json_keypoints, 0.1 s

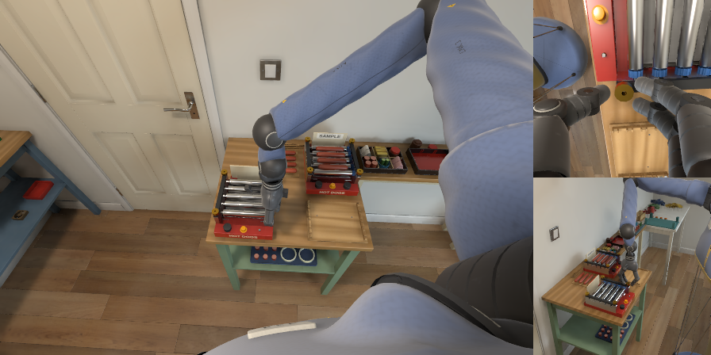R 541 -192 121, 1 -1 -100, 87 -49 1, 30, tips 0 -27 177, 15 25 178, -15 25 178. Base. Head -19 51. Camera 129 -31 873, 59 -20 -78, -33 -94 0
{"arm": {"points": [540.5, -190.5, 241.5, 519.5, -179.4, 121.2, 563.2, -203.8, 121.8], "thumb": [0.0, -27.0, 176.7], "index": [15.2, 25.4, 177.8], "middle": [-15.2, 25.4, 177.8]}, "base": [0.0, 0.0, 0.000], "head": [-0.333, 0.887]}

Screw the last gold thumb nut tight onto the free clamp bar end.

{"arm": {"points": [540.5, -190.5, 241.5, 523.5, -181.7, 121.3, 559.2, -201.6, 121.8], "thumb": [0.0, -22.2, 176.7], "index": [15.2, 21.5, 177.8], "middle": [-15.2, 21.5, 177.8]}}
